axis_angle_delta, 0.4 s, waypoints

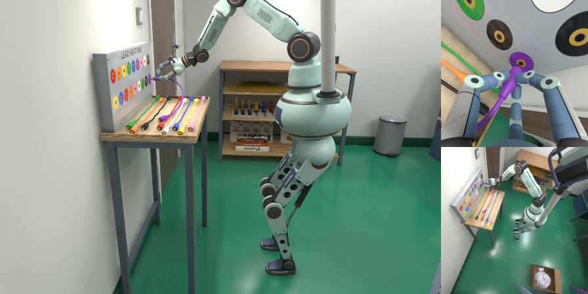R 668 -238 947, 87 4 -49, 21 -93 30, 13, tips 0 -17 146, 8 5 144, -13 12 146. Base. Camera 273 1530 1245, 4 -93 -36, -100 -4 1

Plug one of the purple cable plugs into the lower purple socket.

position: 1.1 -0.1 -0.2; rotation: 0.37 -0.88 -0.30 0.5; gripper: 0.0; thumb: 0.0 1.8 -1.0; index: -1.5 -1.0 -1.1; middle: 2.0 -1.5 -1.3
base: 0.0 0.0 0.0
